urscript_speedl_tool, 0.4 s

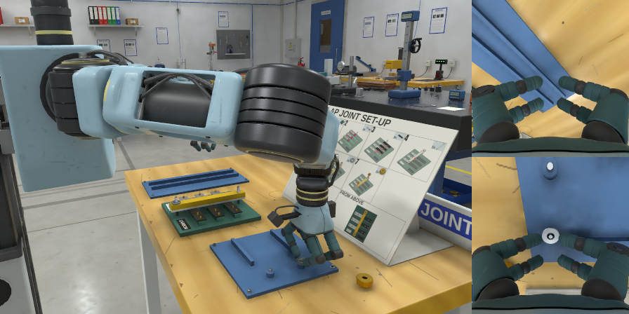R 138 411 650, 0 100 0, -40 0 92, 20, tips 19 -18 109, 19 18 109, -19 18 109, -19 -18 109. L -110 338 1237, 0 100 0, 31 0 95, 19, tips 19 18 109, 19 -17 109, -19 -17 109, -19 17 109. Base. Camera 425, -1 28 96, 100 2 0

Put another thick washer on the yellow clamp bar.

speedl(in_tool([0.001, 0.000, 0.001, 0.00, 0.00, 0.00]), a=5) # right
rq_move(223) # right
set_thumb([0.000, 0.010, 0.001]) # right
set_index([0.000, -0.005, 0.003]) # right
set_middle([0.000, -0.012, 0.003]) # right
set_ring([0.000, 0.012, 0.003]) # right
speedl(in_tool([0.000, 0.000, 0.000, 0.00, 0.00, 0.00]), a=5) # left
rq_move(212) # left
set_thumb([0.000, 0.000, 0.000]) # left
set_index([0.000, 0.000, 0.000]) # left
set_middle([0.000, 0.000, 0.000]) # left
set_ring([0.000, 0.000, 0.000]) # left
set_base([0.000, 0.000, 0.000])
